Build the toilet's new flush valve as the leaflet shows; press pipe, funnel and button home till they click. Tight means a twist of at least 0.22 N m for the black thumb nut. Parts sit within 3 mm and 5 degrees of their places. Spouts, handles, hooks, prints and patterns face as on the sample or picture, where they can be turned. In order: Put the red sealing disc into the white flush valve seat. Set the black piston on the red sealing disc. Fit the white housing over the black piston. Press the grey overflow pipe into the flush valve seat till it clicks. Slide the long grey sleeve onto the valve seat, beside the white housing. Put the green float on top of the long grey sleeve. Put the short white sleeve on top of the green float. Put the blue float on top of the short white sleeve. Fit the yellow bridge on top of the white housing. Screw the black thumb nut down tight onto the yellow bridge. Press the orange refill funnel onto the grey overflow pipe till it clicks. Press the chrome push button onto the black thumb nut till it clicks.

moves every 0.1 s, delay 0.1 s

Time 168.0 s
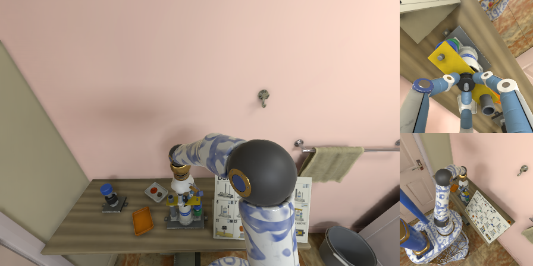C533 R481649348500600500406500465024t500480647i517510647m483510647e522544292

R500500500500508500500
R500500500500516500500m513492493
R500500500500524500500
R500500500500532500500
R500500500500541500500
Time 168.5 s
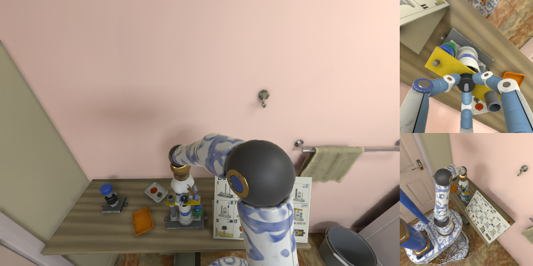C533 R481649348500600500400500491022t500481646i517509646m484510646e521544292

R500499500500549500500t500511495i486493493m514491493
R500499500500553500500t500513494i484492491m516490491
R500500500500554500500t500514493i483490490m517489490
R500500500500553500500t500515493i482490489m518489489
R500499500500553500500i482490490
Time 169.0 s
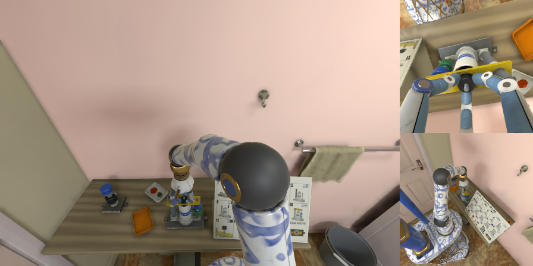C533 R481649348500600500431500572022t500481646i516510646m484509646e518544290

R500499500500553500500m518489490
R500499500501554500500
R501499500501554500500
R501499500500553500500e492500494
R500499500500553500500t500513495i484492492m515490492
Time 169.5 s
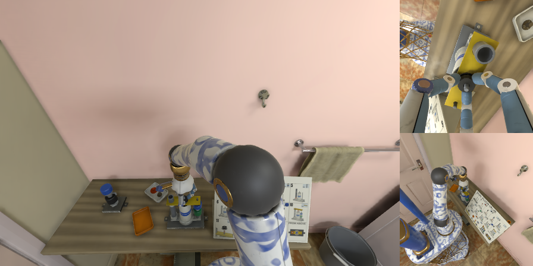C533 R481649348500600500520500598022t500481646i517508646m485511646e516544288

R500499500501554500500t500510496i485496494m510489494
R501499500501554500500i484498494m509487494
R500499501500554500500t500512494i481500492m509484492
R500499501500554500500t500510495i482501493m507485494
R501499500501554500500t500511495m509485493
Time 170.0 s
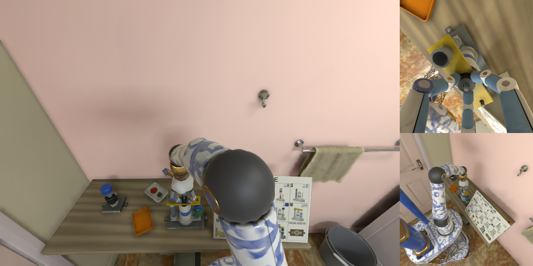C533 R481649348500600499592500539022t500481646i518506646m485512646e512544286

R501499500501554500500t500513494i481499492m511483491
R500500500500496500500t500515493i479499490m512482490
Ri480501491m512479490
hold
Ri484498492
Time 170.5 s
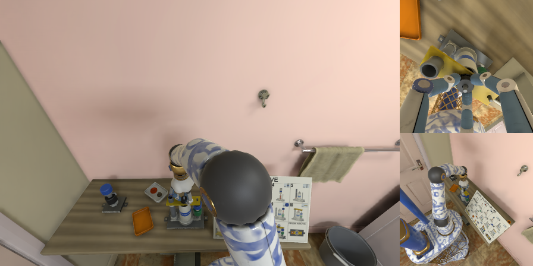C533 R481649348500600500599500514021t500481646i514508645m483511647e511544285

hold
Rt500517492i481497491m518479486
R501500497500503500500t500525486i472491482m528475477
R501499496500508500500t500527483i469489478m531473472
R501499496500511500500t500528483
R501499495499512500500m530472472
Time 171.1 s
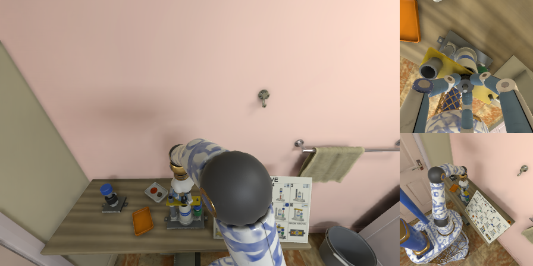C533 R481649348500600500600500507021t500482646i515507645m484512647e511544285

R501499495499509500500t500527484i468491479m530471472
hold
Ri467493479m529469471
hold
Rt500524487i470495483m529474474
R501499497500496500500t500511495i488497494m513488492
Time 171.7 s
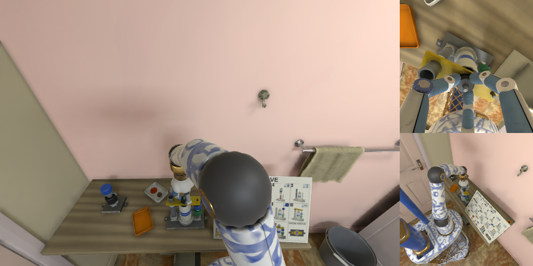C533 R481649348500600500600500498021t500481646i516505645m485513647e511544285

R501500497499490500500t500499500i500500501m499500500
R501499498499488501500t500499500i501500500m499501500
R501499498499489501500t500499499i501501499m498501500
R500498498500491500500t500499499i501501499m498501500
R500497499500493500500t500497499i503503499m495502500
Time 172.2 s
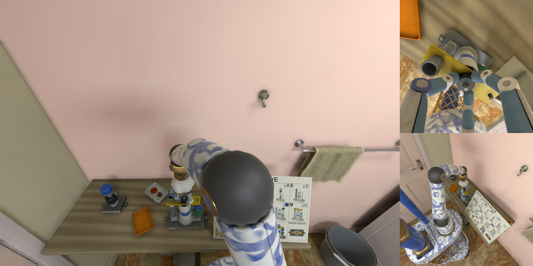C533 R481649348500600500599500514027t500478646i519507646m484514647e511544285

R500497500500496500500t500493500i505506500m493502500
Rt500495501i505507501m494500500
Ri503504501
Rm498499500
hold
R502493498
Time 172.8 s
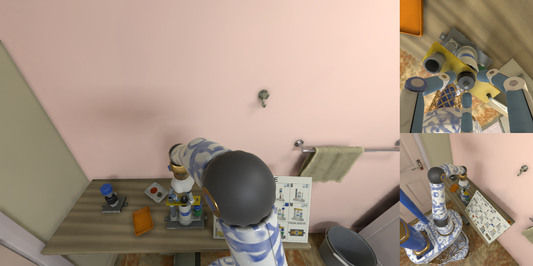C533 R481648348500600500598500519040t500472647i524513646m476515647e512544285

R506484497i500501500
R516475493500499500500
R527470490499498500500
R537470489499495500500
R544472490500491500500
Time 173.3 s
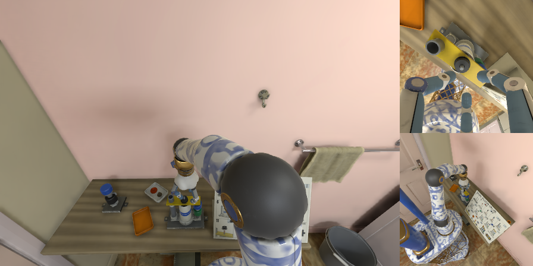C533 R488639345500600500598500520040t500472647i524514646m476514647e519540280

R547474495500487499500
R549475501499485499500
R548478510499485499500
R548480517499484499500
R546482524499483499500
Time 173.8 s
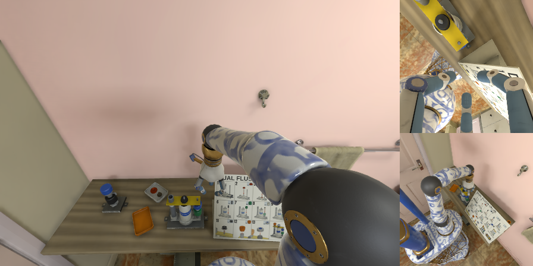C533 R511626345499600500591501541040t500472647i524514646m476514647e533537271

R544484528500483499500
R545488530500482499500
R546491529500482500500t500498500i501501500m498500500
R547496528500482500500t500493500i506503500m494503500
R548500526500481499500t500492500i507504500m493504500
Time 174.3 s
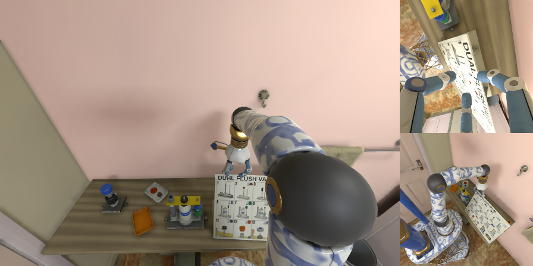C533 R535618359499600499574501567041t500472647i525514646m476514647e531539280

R549503524501481499500
R549506522501481500500e502512532
R549508521501482500500
R549510522500482499500
R549512522500482499500
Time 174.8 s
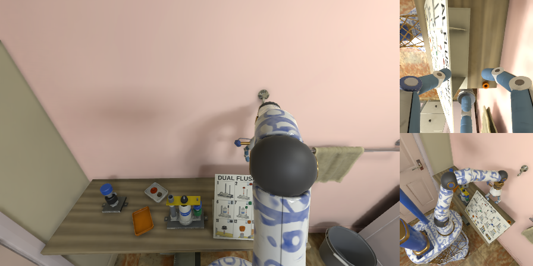C533 R561620371499600499548501588056t500464647i531518646m469518647e532545297

R548513523501482499500
R547514524501483500500
R545517524501484500500
R543523524501485500500
R540528523501485500500
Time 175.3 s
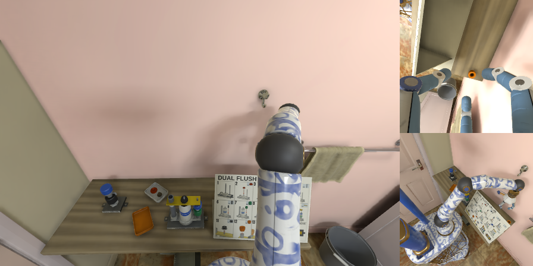C533 R586627384499600499518501598056t500464647i532518646m469518647e543557315

R535534521501487499500
R530540518501489499500
R524545514
R519549512501498500500
R513552509
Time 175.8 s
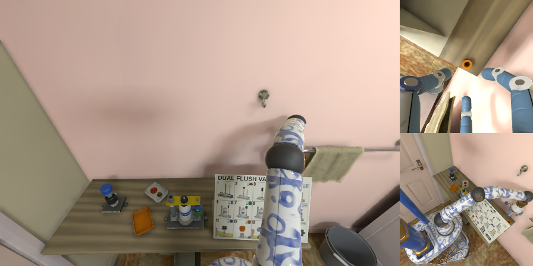C533 R603646394500600499498501600057t500464647i532518646m469518647e557574328

R508553507
R505548504
R503540503
R501531501
R500525500
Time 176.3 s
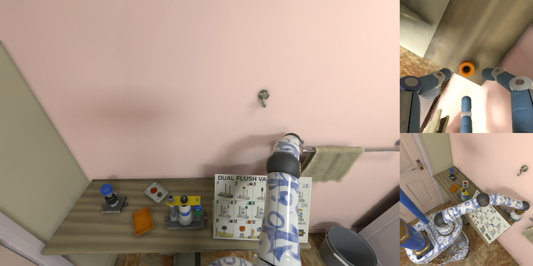C533 R608671397499600499498501600057t500464647i532518646m469518647e563587334

R500515500e497507504
hold
hold
hold
hold
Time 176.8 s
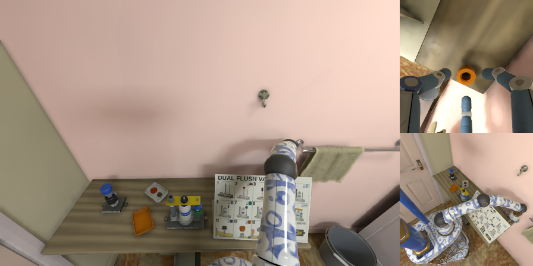C533 R608678397500600500498500600057t500464647i532518646m469518647e562590335

hold
R501505500
R502510500
R502516500
R501518500
R500516500500499500500
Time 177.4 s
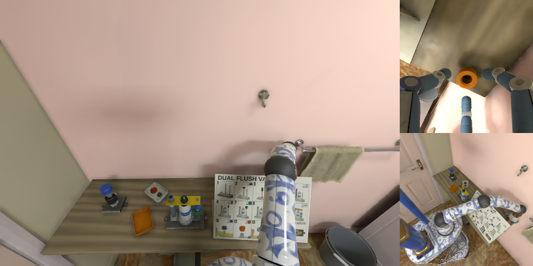C533 R609683397500600500498500600057t500464647i532518646m469518647e563592336

R500510500
R500505500
hold
hold
Rt500503500i498499500m503498500
Rt500505500i496498500m505497500
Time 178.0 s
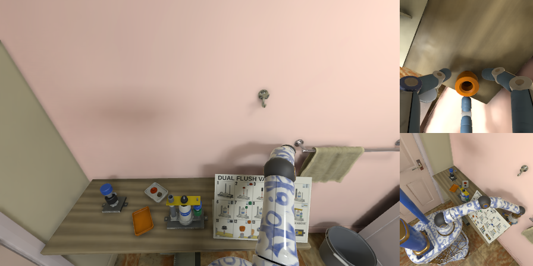C533 R609687397500600500497500600056t500464647i531518646m469518647e564595337

Rt500505500
Rt500505500i496498500m505497500
Rt500505500i496498500m505497500
Rt500505500i496498500m505497500
Rt500505500i496498500m505497500
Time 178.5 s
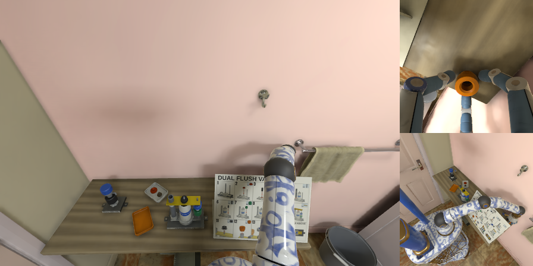C533 R609687397500600500497500600041t500472647i526515646m476514647e564595337

Rt500505500i496497500m505497500
Rt500505500i496497500m502499500
Rt500504498i495497498m506497497
Rt500511495i486492493m515491492
Rt500518491i477487487m523486486
Rt500519491i476486487m524486486
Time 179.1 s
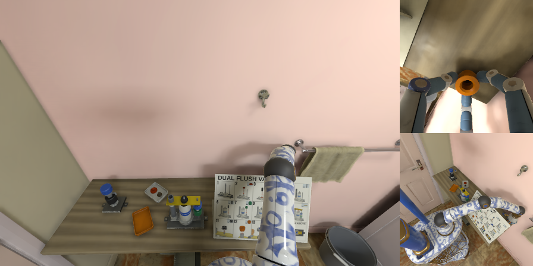C533 R609687397500600500497500600033t500476647i523514646m480512646e564595337

Rm524487487
Ri477487488m524488487
hold
hold
R494492498
R487484496
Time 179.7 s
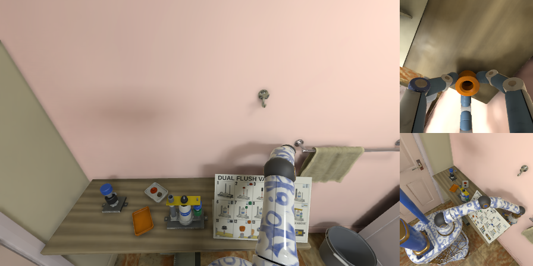C533 R609687397500600500497500600032t500477646i522513646m480511646e563595337

R474478492
R463477490
R454476488
R450476488
R449476490
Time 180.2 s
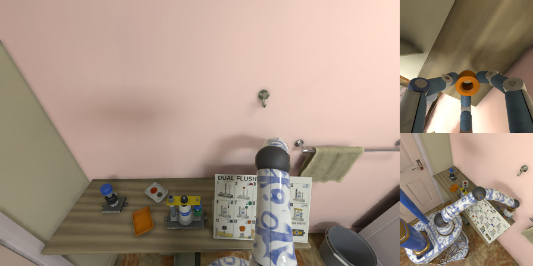C533 R592675392500600501497499600032t500477646i522513646m480511646e552579333

R449475492
R450474494m524489487
R450472496e469480484
R451469498
R453468499
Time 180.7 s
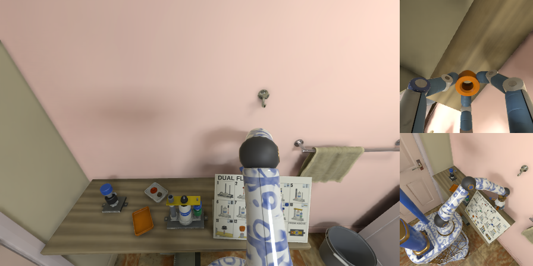C533 R565662389500600500497500600032t500478646i522513646m480511646e536564323

R455467499
R456465498
R457463496
R458462494
R459462490
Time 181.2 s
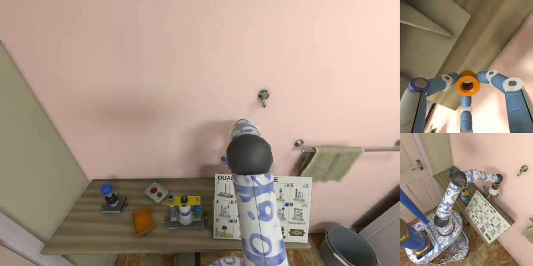C533 R542643387500600500497500600032t500478646i522513646m480511646e525556313

R460463487
R460465483
R459467480
R458470477
R457475475
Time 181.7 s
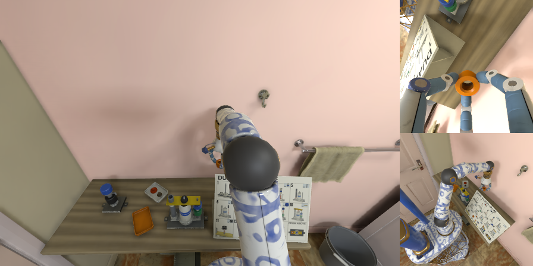C533 R520625378500600500497500600032t500478646i522513646m480511646e520548300

R455481474
R453486473m524490487
R452493472
R452499472
R451506472
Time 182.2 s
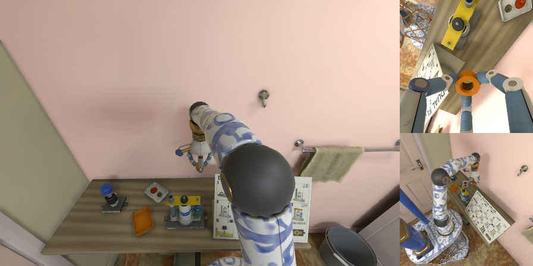C533 R496617364500600500497500600032t500478646i523513646m480512646e519543288

R452511473500500500500
R454518474
R457524476e484503494
R466530480
R476532486
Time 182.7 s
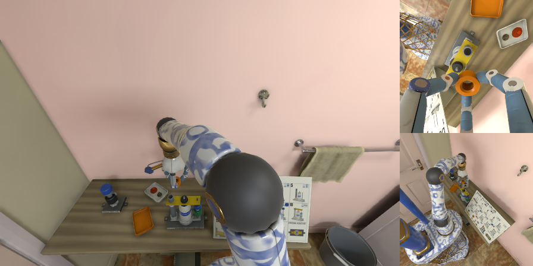C533 R472626350501600500497500600032t500478646i523513646m480512646e513543283

R487528492t500517492i476487487m524489487
R494520497
R499510499
hold
hold
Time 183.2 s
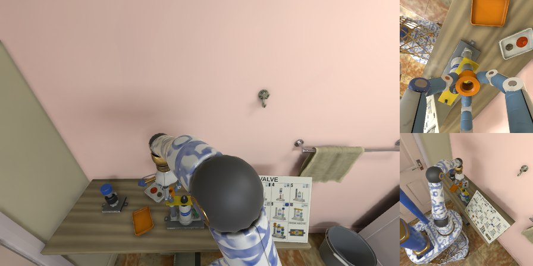C533 R467637347501600500497500600032t500478646i523513646m480512646e508545284

hold
R500500500
R499502500499500500500
R498504499498500500500
R499505500
R500505500i475488487
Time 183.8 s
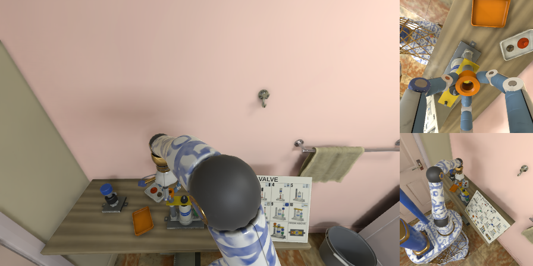C533 R467638347500600498497502600032t500478646i523513646m480512646e507545284

R500505500
R500505500
R500505500
R500505500
R500505499
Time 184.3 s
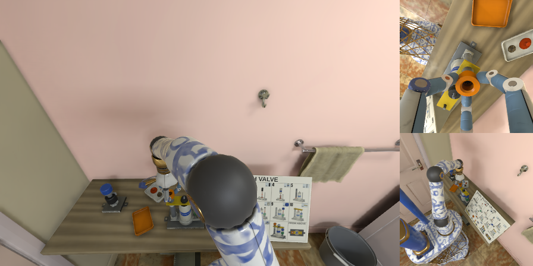C533 R467641347500600498497502600032t500478646i522514646m480512646e506546285

R500505499
R500504499
R500504500
R500503500
hold
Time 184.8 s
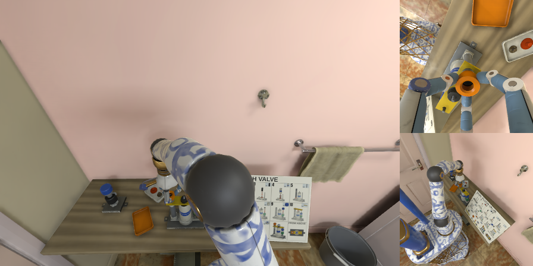C533 R467643347500600498497502600032t500478646i522514646m480512646e506546286

R500500500
hold
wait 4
R499503499t500524487i467482478m533484479
R499506499t500527485i464481475m535482476
R500508499m536482475
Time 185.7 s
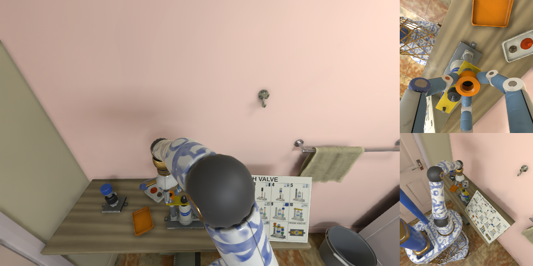C533 R467643347500600498497502600031t500478645i522514646m480512646e506546286

R499509500i464480475
Ri465480476
Rt500526485i466479477m535480475
R499508500499500500500
hold
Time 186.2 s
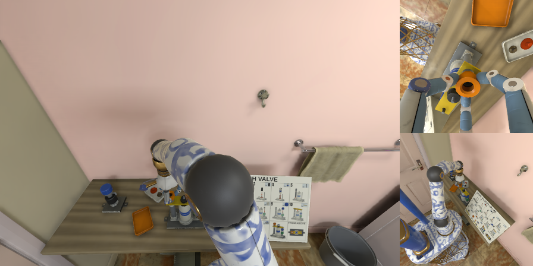C533 R467644347500600499497501600030t500479645i522514645m480511645e505546286

hold
R499502499
R499497499
R499497500
hold
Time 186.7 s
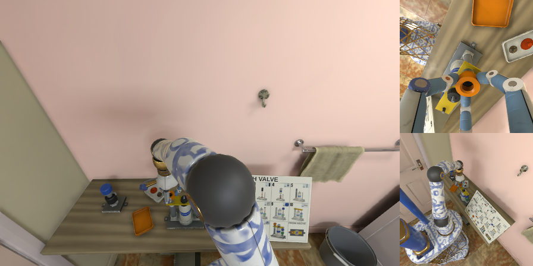C533 R467643347500600498497502600031t500479645i522514645m480510646e506546286

hold
Rt500514494i481488491m520489490
R499499499t500501500i499500500m501500500
Rt500499500i501500500m499500500
Rt500499500i501501500m499500500
Rt500499499i501500499m500500499
R500500500t500498499i502501499m499500499
Rt500492500i506503500m494504499
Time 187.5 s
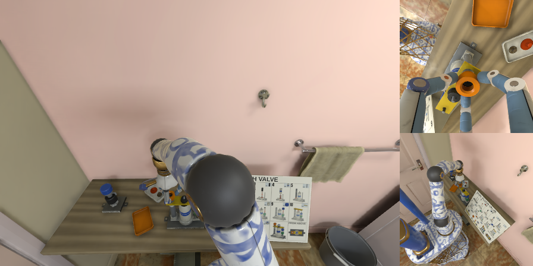C533 R467643347500600498497502600036t500476646i524515646m476512647e506546286

Rt500492501i506502501m493505500
Rt500494501i503501501m495504500
R500499500t500495501i502500501m497502501
R498494501t500495501i503501501m498502501
R494488503t500496500
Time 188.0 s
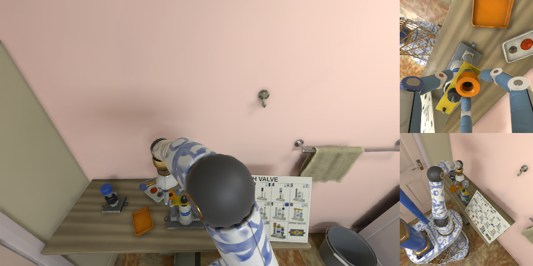C533 R467643347500600498497502600051t500467646i529517646m470517646e506546286

R486485510t500498500i502501500m499501500
R479485518
R476488527501500500500
R479492533502500500500
R489498533
